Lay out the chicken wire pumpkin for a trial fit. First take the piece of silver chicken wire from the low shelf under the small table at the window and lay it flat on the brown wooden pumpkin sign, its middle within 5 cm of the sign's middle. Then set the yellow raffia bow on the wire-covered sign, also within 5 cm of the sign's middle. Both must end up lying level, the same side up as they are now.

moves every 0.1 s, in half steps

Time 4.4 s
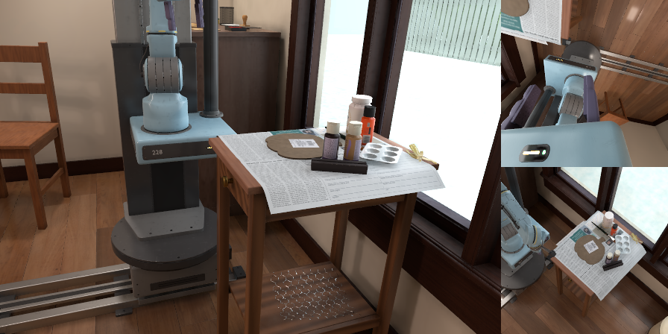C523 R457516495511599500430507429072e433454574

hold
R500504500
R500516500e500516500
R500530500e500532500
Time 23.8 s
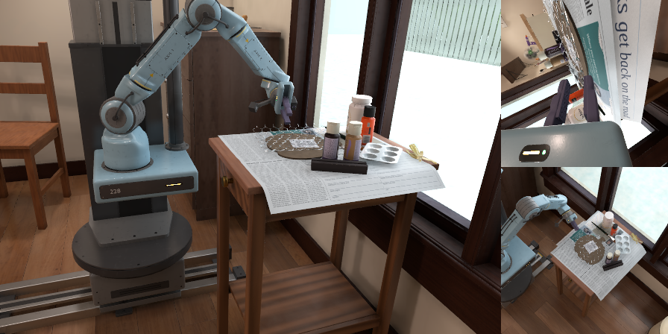C523 R532581536516542411494591541022e467506557

R497440523513510485500e467474496
R502422507516514477500
R509416492518516476500
R515416482520518475520
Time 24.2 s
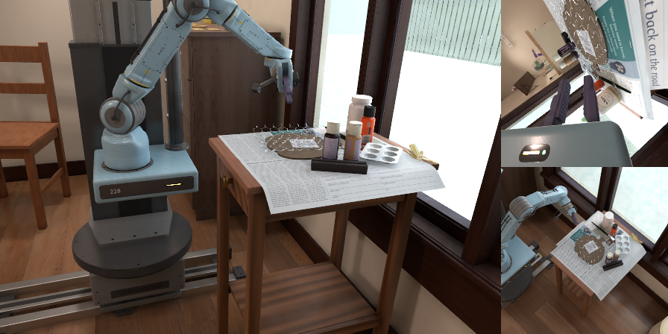C523 R532564538514551415515584553022e459500556

R521416468520520475500
R527426458521522471500
R532444451524528468500
R535470448527532468500
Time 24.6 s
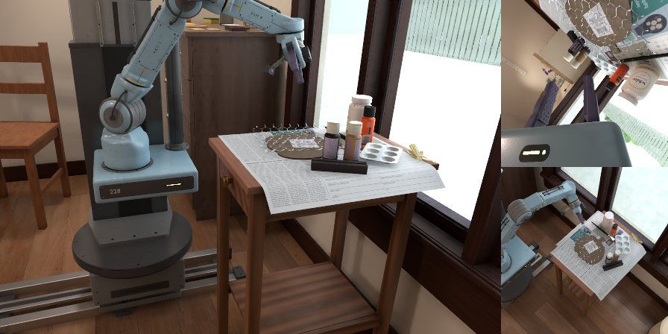C523 R539549528511563423543567561042e455498551

R536496447525534469500
R536512447525536469500
R536518447525536469500
R536520447527536470500
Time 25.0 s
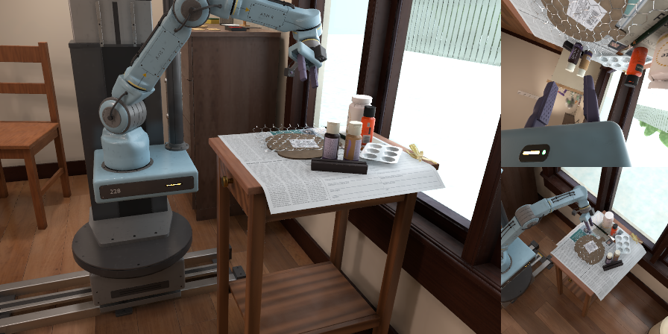C523 R547552516507575434572542555042e461503544

R536522447526538472500
R536524447524540474500e538544457
R535526448525542476500e543550458
R536528447525544479500
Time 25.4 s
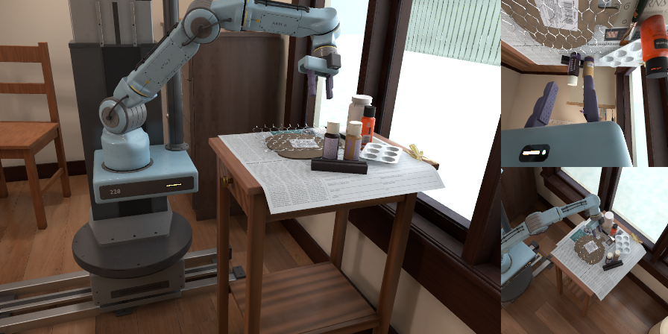C523 R554557505504585448592517534042e469513535

R536528447522542479500
R532526451521538481500
R525518464518530484500
R518510478510518490500
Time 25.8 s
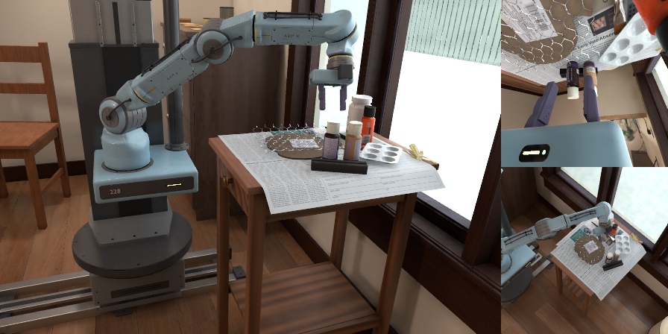C523 R561562496503592460599501510042e478525529

R508504491504508495500
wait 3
R500500500
hold
hold
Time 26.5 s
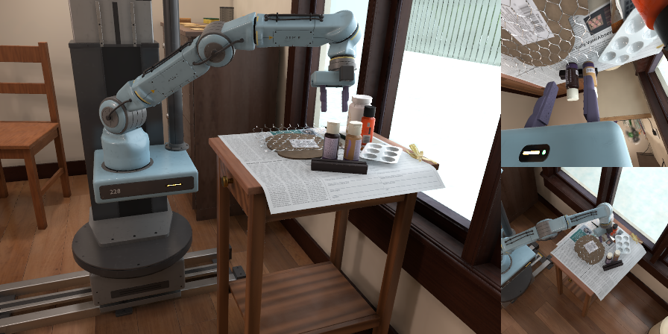C523 R561562495504592461600500508042e480527528

R503500500
hold
R500500500
hold
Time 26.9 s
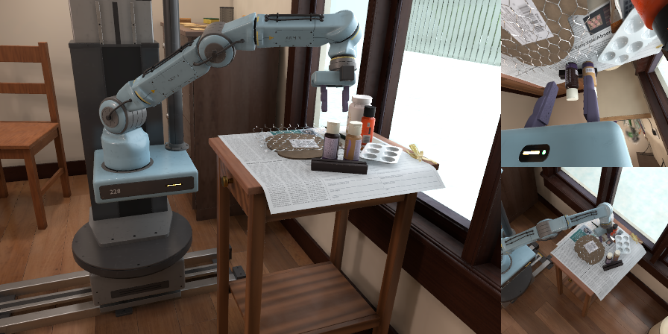C523 R562562495504592461600500508042e480527528

hold
R500492500e501494498
R500480500e501480498
R500466500e500466500
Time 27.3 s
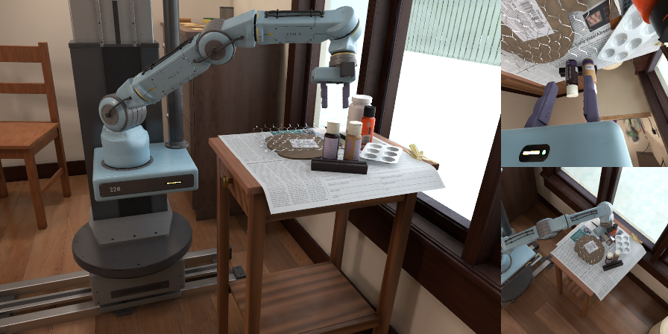C523 R561559495503592461600500508042e480525528

R502454501e503462503
R500446500e505462504
R500452500e503462503
R500466500e500462500
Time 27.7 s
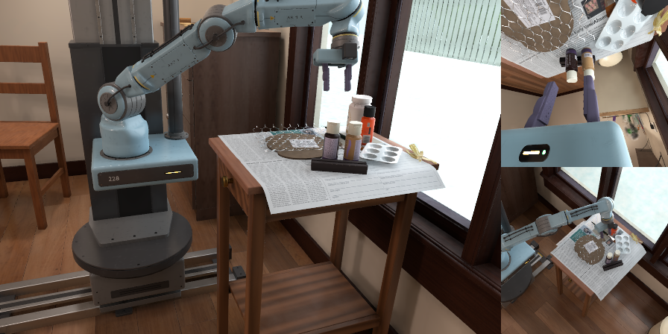C523 R562548495504592461600500508042e480517529

R500468500e500462500
R500462500e500462500
R500462500e500462500
R500462500e500462500
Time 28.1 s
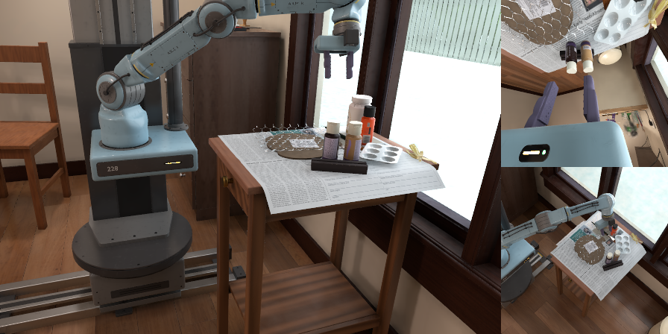C523 R562540495503592461600500508042e480508529

R500462500e500462500
R500462500e501462498
R500468500e500460497
R500478500e497462495
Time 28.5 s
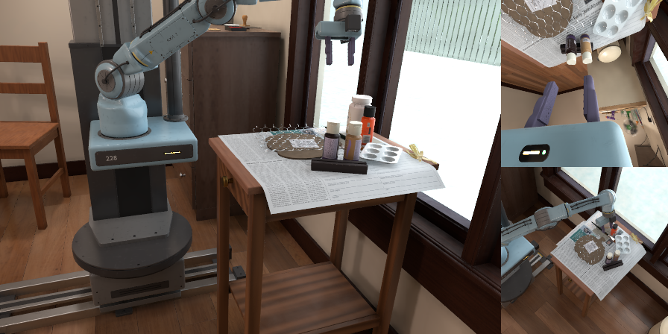C523 R562533495503592461600500508042e480500529

Re498478496
hold
hold
hold
hold
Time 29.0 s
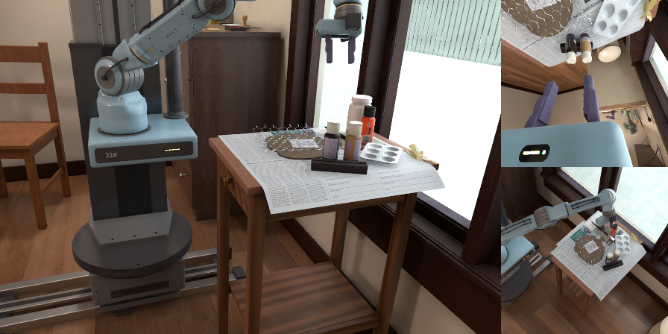C523 R562532495503592461600500508042e480497528

B500502500
B500509500
B499522500
B499536500
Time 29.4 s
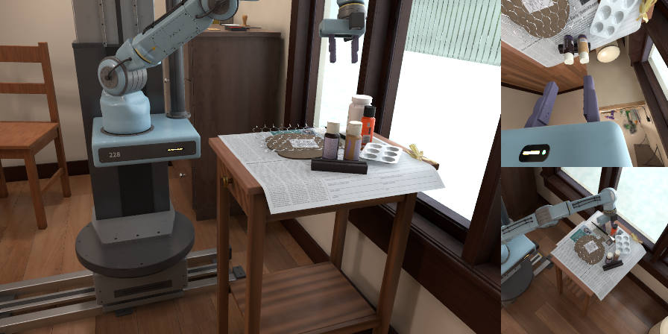C523 R565532496504592461600500508042e484497530

B500546500
B500554499
B500557499
B500557500
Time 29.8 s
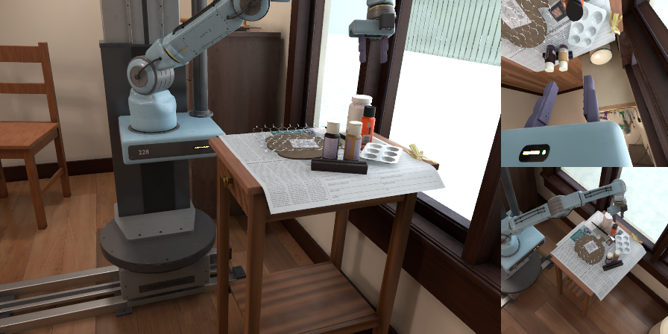C523 R584532503504592461600500508042e505497537

B499551500
B499543500
B500532500
B500519500
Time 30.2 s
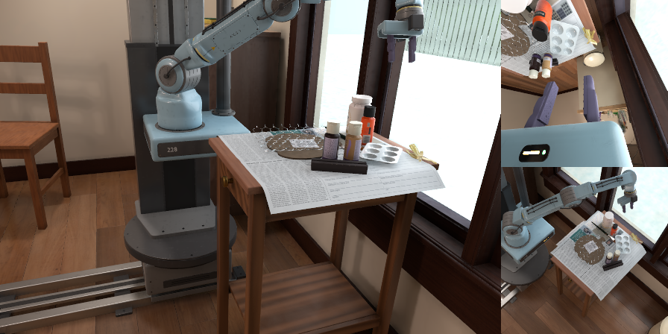C523 R605532511503592461600500508042e524497544

hold
hold
hold
hold
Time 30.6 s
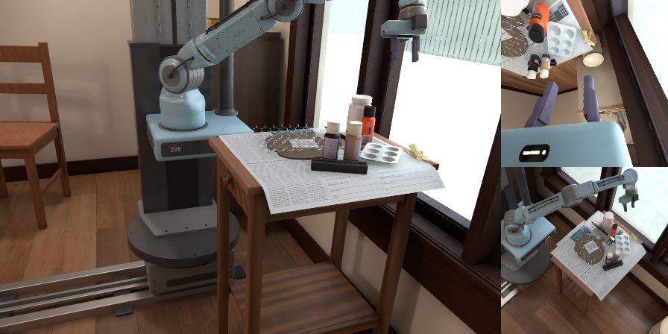C523 R607532511503592461600500508042e525497544

hold
R505522488500498500500
R509546474
R513570459500496500500
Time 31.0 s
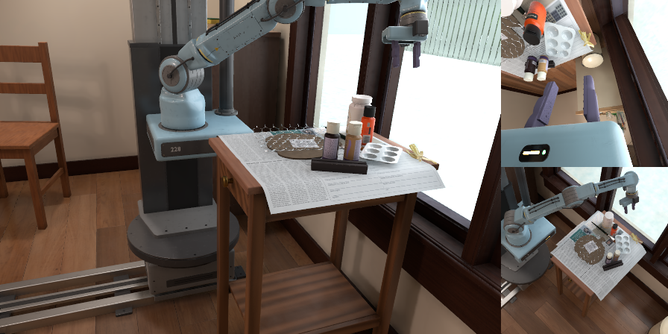C523 R607535509504592461600500509042e526499542

R515580453500494500500
R515588450500494500500
R516590449500496500500
R515586450500496500500
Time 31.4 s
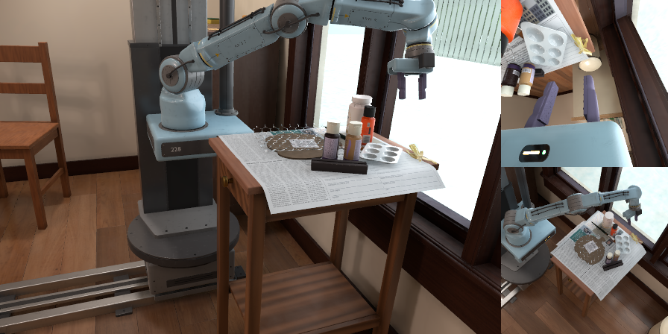C523 R611556498505592461599500513042e529509535

R515586450500494500500
R513582453
R511572465
R508556475500498500500
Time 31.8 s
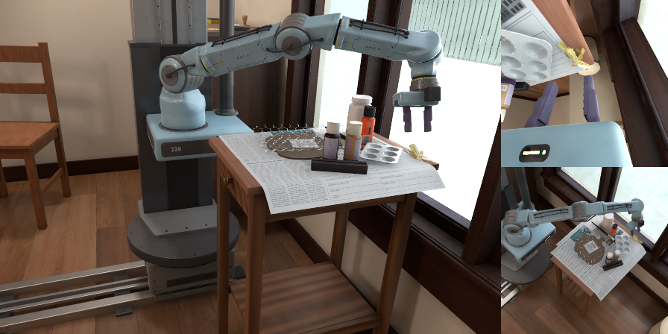C523 R614574488506592462599500515042e533522531

R504536483
R501516493
R500504497
hold
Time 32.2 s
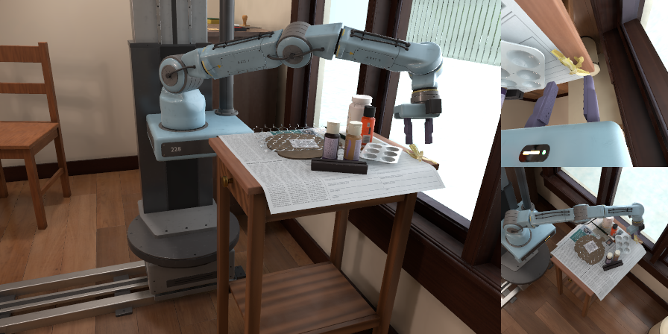C523 R614579486506592462599500516042e533526530

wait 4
R498500499
hold
hold
hold
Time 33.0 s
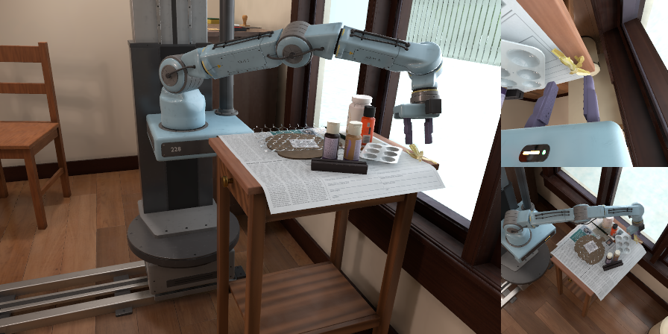C523 R614579485506592462599500516042e533525529

R501516493
R503532487500498500500
R501534486
R500524490498498499500
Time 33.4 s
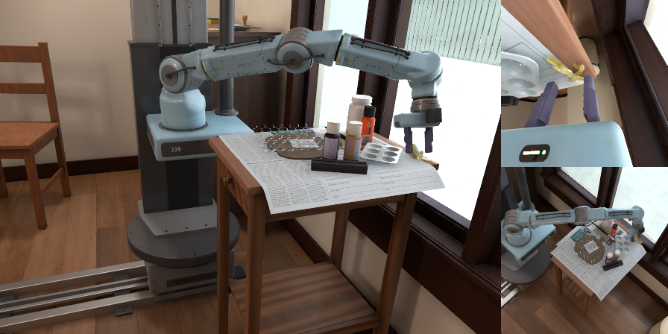C523 R614584483506592462598500517042e534529528

R501518493
R501516496500500500476
R497508497
R491500498500500500460e489490485
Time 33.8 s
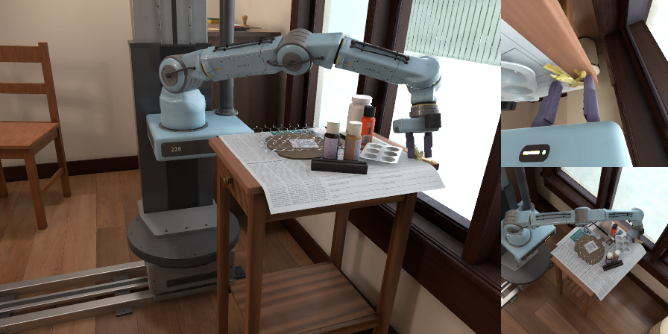C523 R614587482507592461598500518028e534530527

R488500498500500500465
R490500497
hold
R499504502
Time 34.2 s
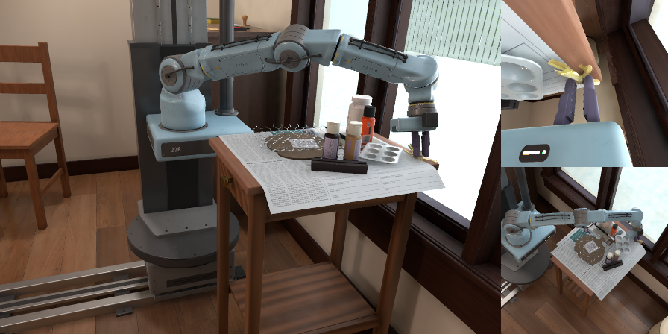C523 R612586482507592461598500517012e531528525

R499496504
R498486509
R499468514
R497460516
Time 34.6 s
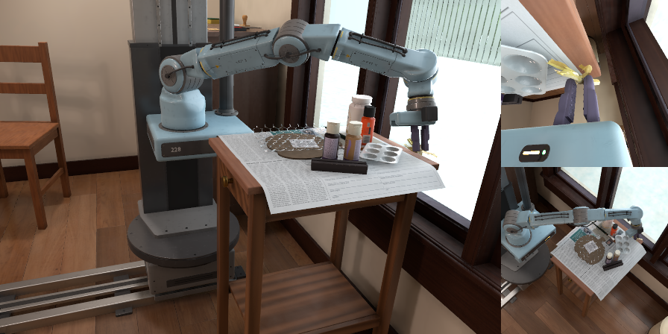C523 R612582484507592461598500517013e531524526

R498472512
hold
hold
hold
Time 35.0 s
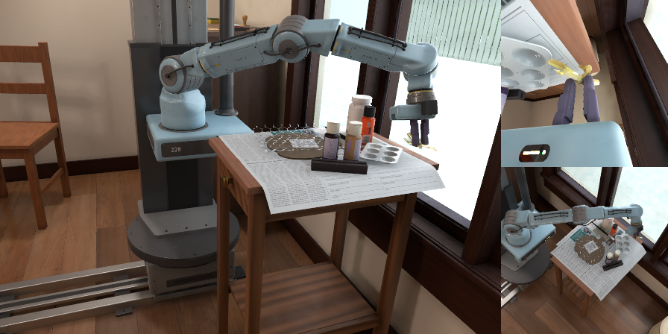C523 R612580485507592461598500517013e530522526

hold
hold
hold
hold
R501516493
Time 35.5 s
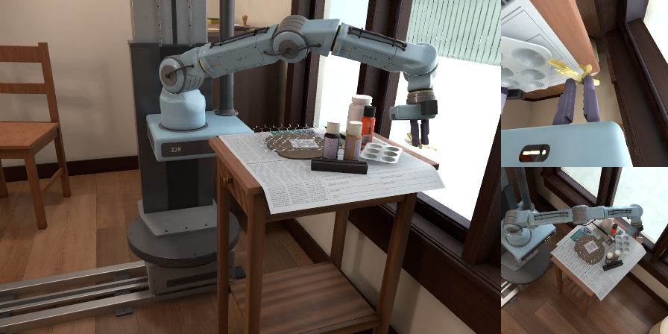C523 R612580485507592461598500517013e530522526

R503532487
R501534486
R500524490
R501514493
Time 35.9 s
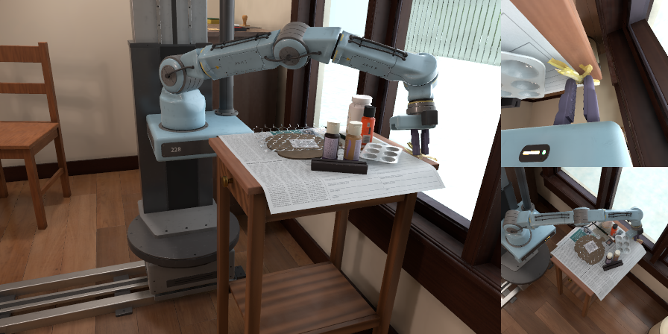C523 R612585482507592461598500517012e531526525

R501510496500500500510
R501504498500500500509
hold
hold
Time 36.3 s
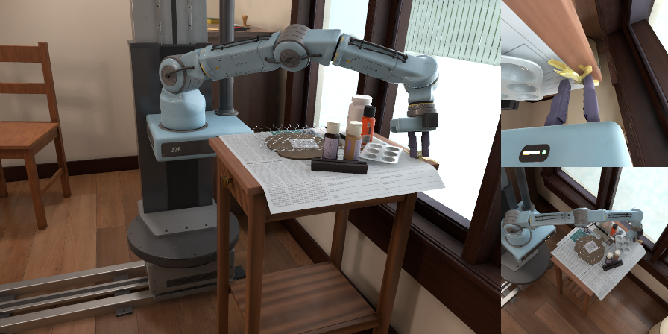C523 R612587482507592461598500517021e531527525

R500502500500500500478
hold
hold
hold
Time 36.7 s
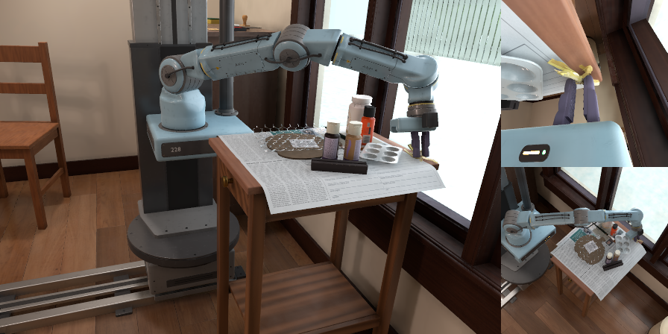C523 R612587482507592461598500517012e531527525

hold
R499494504
R498484509
R497468513
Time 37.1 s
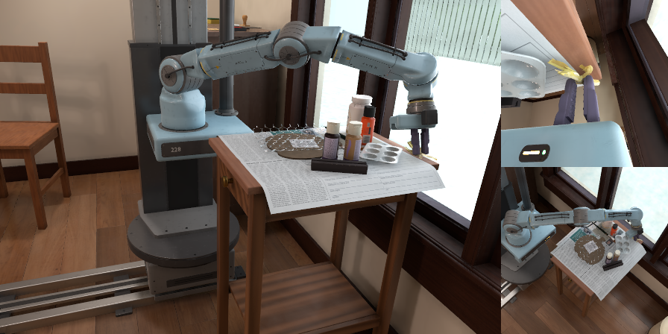C523 R612584483507592461598500517012e531526525

R497460516
R498472512
hold
hold
hold
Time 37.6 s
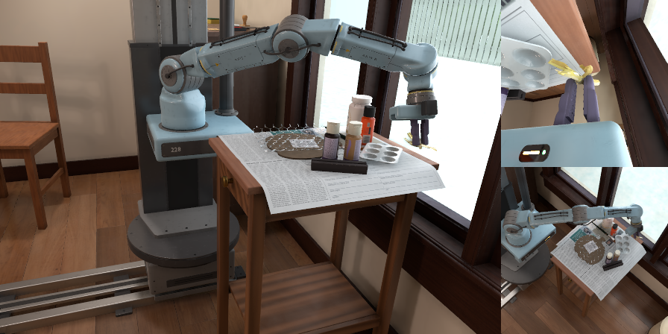C523 R612580485507592461598500517012e530522527

R494474501
R487446503
R478420505500498500500
R468416507502494501500
